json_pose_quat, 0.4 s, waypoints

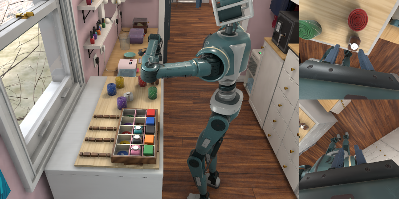R 290 -250 426, 1 0 -100, -1 -100 0, 30. L 399 152 108, -1 0 -100, 49 -87 0, 54. Base. Camera -217 1388 843, 39 -73 -56, -89 -47 0
{"right": {"position": [0.290, -0.250, 0.426], "rotation": [0.002, -1.000, 0.005, -0.003], "gripper": 0.030}, "left": {"position": [0.399, 0.152, 0.108], "rotation": [0.001, 0.968, 0.251, -0.004], "gripper": 0.054}, "base": [0.000, 0.000, 0.000]}

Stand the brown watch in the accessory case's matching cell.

{"right": {"position": [0.289, -0.250, 0.426]}, "left": {"position": [0.405, 0.134, 0.100], "rotation": [0.002, 0.976, 0.219, 0.000]}}
